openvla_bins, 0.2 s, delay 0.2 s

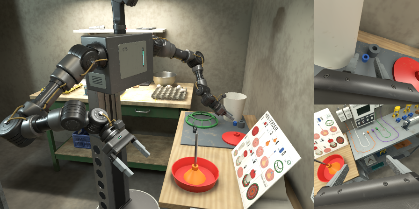R -65 201 776, 72 69 -9, -42 33 -85, 110. L 510 85 1549, 81 57 13, -10 36 -93, 44. Base. Camera 713, -1 -93 -36

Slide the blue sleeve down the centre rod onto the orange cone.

128 128 128 128 128 128 255 136 144 133 128 129 128 81 128 128 128
